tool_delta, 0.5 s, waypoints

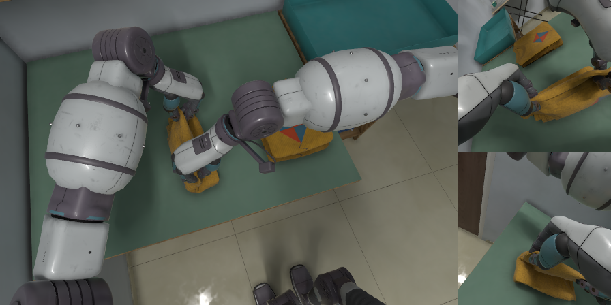R -68 632 199, -9 100 -4, -97 -10 -24, 0, tips 21 46 153, 29 66 155, 6 65 155. L -117 630 366, -21 98 -7, -89 -22 -39, 0, tips 22 -47 154, 30 -68 155, 6 -65 155. Base. Camera 721, 2 93 38, 100 -2 0

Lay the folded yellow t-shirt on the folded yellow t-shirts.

R468309473486501500500t503528489i500481492m501490495 L502312450476498500500t503472489i499518492m501508496 B500500500
